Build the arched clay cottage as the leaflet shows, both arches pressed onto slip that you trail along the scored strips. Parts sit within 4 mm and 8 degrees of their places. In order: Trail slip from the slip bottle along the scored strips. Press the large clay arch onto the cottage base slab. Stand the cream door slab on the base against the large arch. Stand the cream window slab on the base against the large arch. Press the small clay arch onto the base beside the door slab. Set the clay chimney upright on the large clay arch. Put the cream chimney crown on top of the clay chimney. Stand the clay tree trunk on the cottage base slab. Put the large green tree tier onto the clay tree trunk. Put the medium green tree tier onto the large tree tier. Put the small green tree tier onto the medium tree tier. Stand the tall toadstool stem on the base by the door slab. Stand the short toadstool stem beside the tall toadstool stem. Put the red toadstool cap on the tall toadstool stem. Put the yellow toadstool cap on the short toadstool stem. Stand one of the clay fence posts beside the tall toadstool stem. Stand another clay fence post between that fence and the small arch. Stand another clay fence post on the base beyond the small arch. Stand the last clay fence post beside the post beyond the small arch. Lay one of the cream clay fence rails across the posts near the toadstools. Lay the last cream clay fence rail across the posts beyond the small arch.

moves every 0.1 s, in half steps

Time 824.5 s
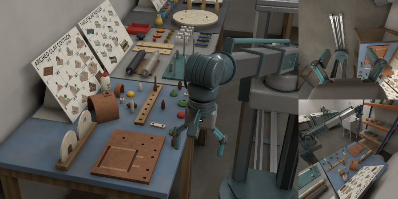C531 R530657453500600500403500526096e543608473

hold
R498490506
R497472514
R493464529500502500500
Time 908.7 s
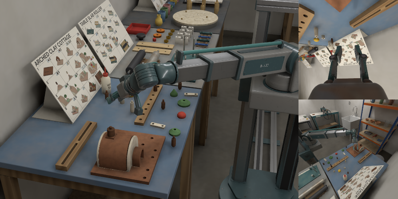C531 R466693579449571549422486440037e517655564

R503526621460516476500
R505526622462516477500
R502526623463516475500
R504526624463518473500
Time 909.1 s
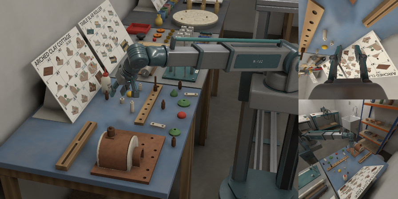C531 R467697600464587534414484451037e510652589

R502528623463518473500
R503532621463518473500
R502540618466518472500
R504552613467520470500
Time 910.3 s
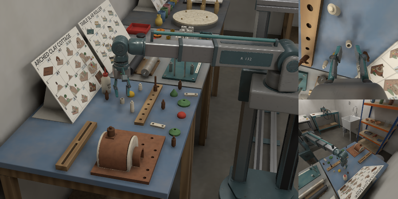C531 R468721639500600500403500474037e493666639

hold
hold
R498520499
R496538499
R496548499
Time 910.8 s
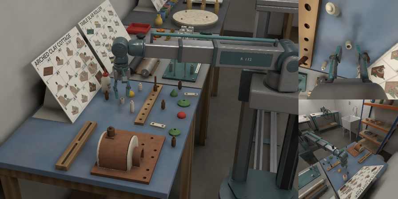C531 R468724639500600500403500474037e493668639

R498540499
R500524500
R500512500
hold
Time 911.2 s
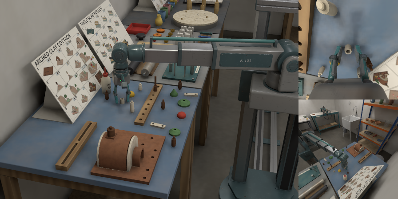C531 R467729639500600500403500474037e492673638

R500502500500500500463
hold
R500500500
hold
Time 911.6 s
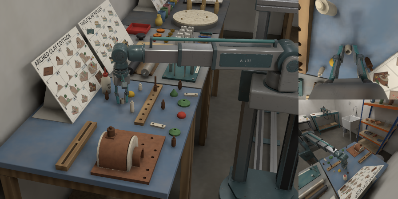C531 R467729639500600500403500474020e492673638

hold
hold
hold
hold
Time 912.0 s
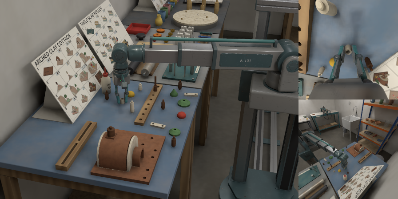C531 R467729639500600500403500474019e492673638

R499474497
R500448489
R499420470
R499408446
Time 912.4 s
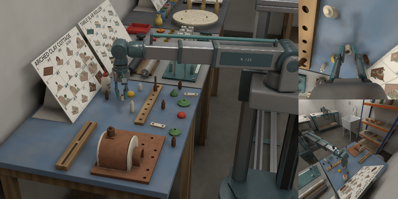C531 R467722637500600500403500474019e492667637

R498408422
R497416402
R497430390
R497440381
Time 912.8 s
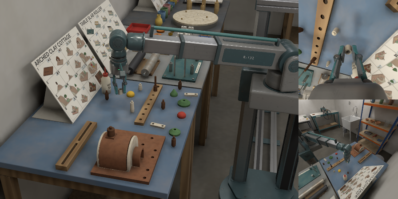C531 R467707622500600500403500474019e492654624

R498446377498498499500
R497452375
R498456373
R498458373500498500500
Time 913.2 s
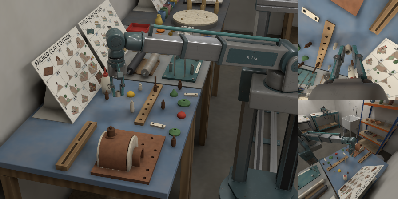C531 R466699601500600500404500474019e490647606

R498458373
R497456375
R497456375
R498456373
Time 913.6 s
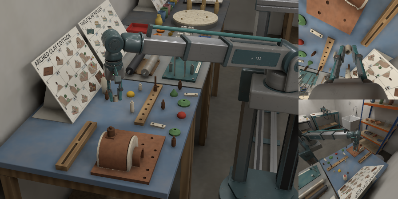C531 R466691579500600501404500473019e489640586

R496458372
R496460372
R498466373
R499476375
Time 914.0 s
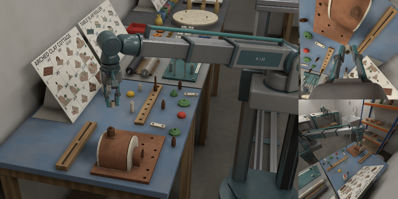C531 R465684557500600500404500473019e487634567

R498496388
R497514407
R498528437
R499530463
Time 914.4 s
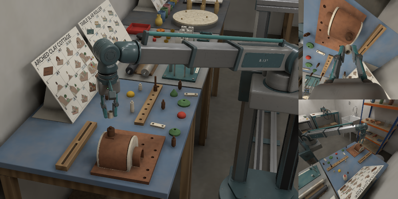C531 R465685541500600501404500473019e486634552

R500522483
hold
hold
R500500500500498500500
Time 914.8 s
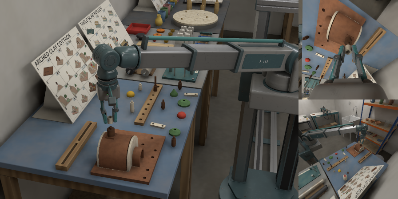C531 R465688538500600500404500473019e486637550

hold
hold
hold
R500506500
R501512498
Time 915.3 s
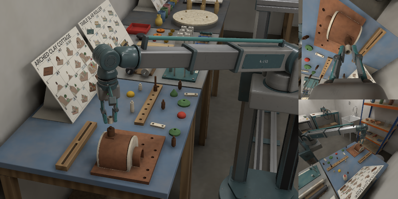C531 R465688538500600500404500472019e486637550

R501516498
R501516498
R501512498
R500510500
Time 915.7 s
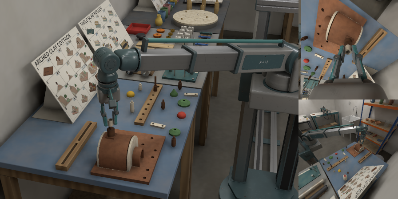C531 R465691538500600500404500472019e486639550

R500510500
R500514500
R500516500
R500518500
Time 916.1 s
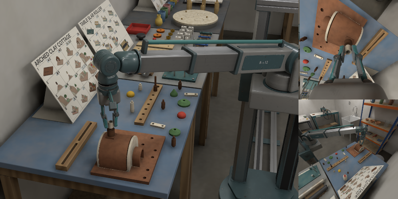C531 R465693538500600500404500472019e486641550

hold
R500508500
hold
hold
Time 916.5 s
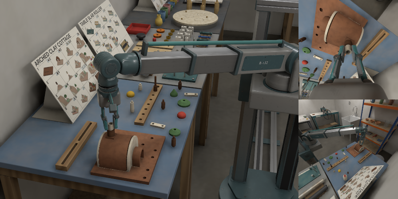C531 R465695538500600500404500472019e486642550

R500502500500500500510
hold
hold
hold
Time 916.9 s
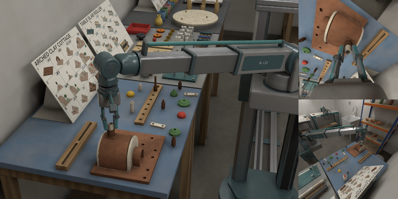C531 R465695538500600500404500472026e486643550

hold
hold
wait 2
R500474500
R500448504500500500506
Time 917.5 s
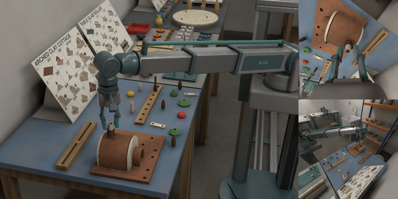C531 R465693538500600500404500472030e486642550

R507428522
R514430546
R527448581
R536470608
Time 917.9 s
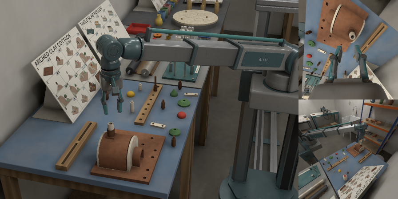C531 R468682547500600500404500472036e488632556

R542492623
R542506630500502500500
R542514630
R544516631
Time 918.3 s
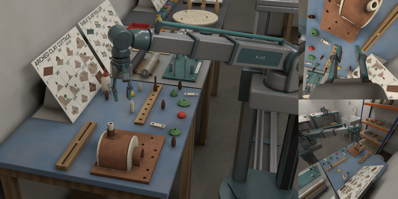C531 R475683569500600500404500473036e496632576

R544516631
R544516631
R542516630
R544516631
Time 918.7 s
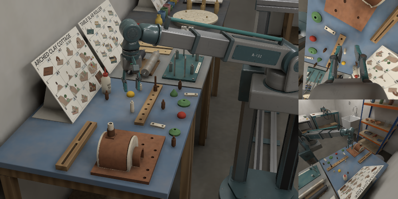C531 R482686591500600499404500473036e505635596

R544516631
R544516631
R542516630503502499500
R542516630
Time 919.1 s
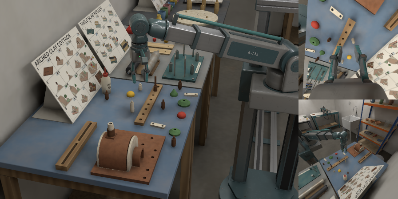C531 R490688613500600500404500473036e513638615

R544516631
R543516632
R544518631500502500500
R542518630
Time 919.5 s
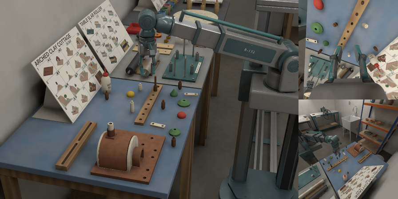C531 R497691636500600500403500474036e520641634

R543524628
R541532623
R535544604
R527552581
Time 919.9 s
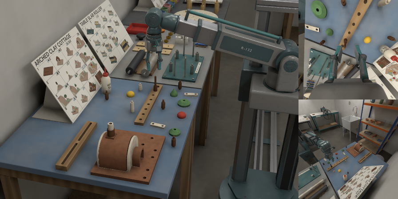C531 R504697656500600499403500474036e527645651

R517552551
R509544527
R502528511
R501514503
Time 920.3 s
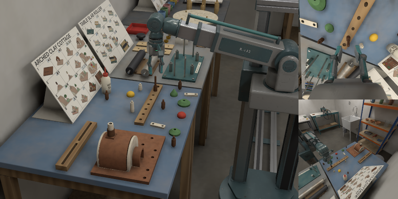C531 R505704661500600500403500474036e529652657

hold
hold
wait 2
R499516502
R497536501
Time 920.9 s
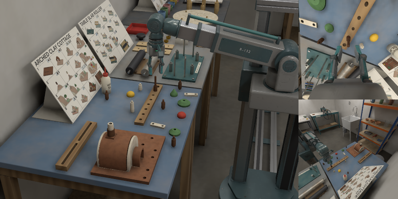C531 R505705661500600500403500474036e529653657

R497558501
R497570501
R500572500
R502566501
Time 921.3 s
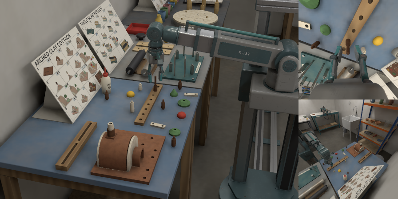C531 R505715661500600500403500474036e529662657

R500552500
R500538500
R500522500
hold
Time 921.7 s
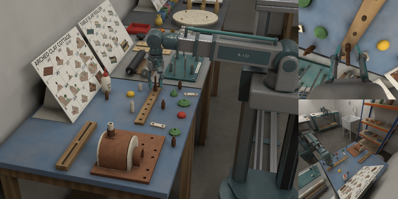C531 R505723661500600500403500474036e529668657

hold
R500500500500500500464
hold
hold
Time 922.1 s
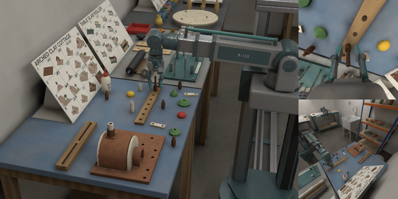C531 R505723661500600500403500474030e529668657

hold
hold
hold
hold
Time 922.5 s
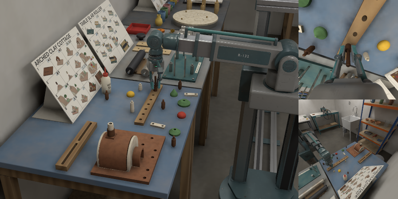C531 R505723661500600500403500474016e529668657

hold
R499474497
R497450490
R488430463
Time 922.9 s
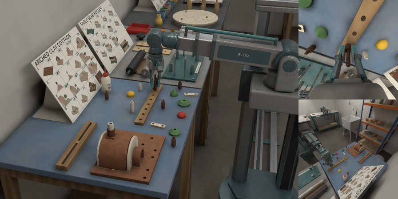C531 R505720661500600500403500474016e529665656

R478430434
R466442404
R459460384500498500500
R456474374
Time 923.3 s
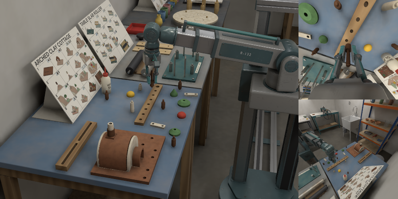C531 R500709647500600501403500474016e525657645

R456484369
R456486369
R456488369
R454488369
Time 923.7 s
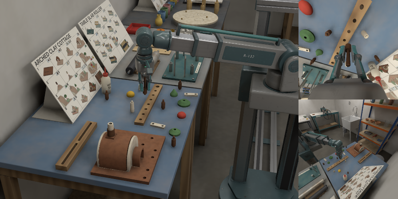C531 R492707624500600501404500474016e517654626

R454488369498498499500
R455488367
R457490368
R457496368
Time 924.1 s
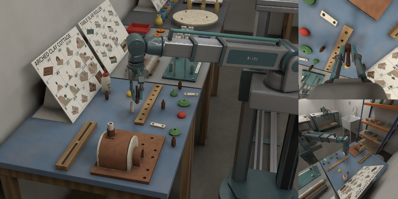C531 R485705602501600501404501473016e508652607

R456504369
R455518371
R459532379499498502500
R466550399
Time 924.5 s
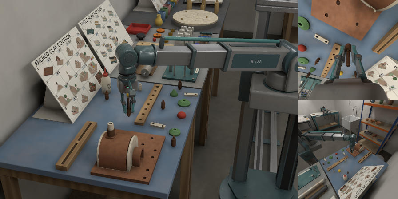C531 R477707580500600501404501473016e500654588

R474558422
R483554450
R490546470
R494528487
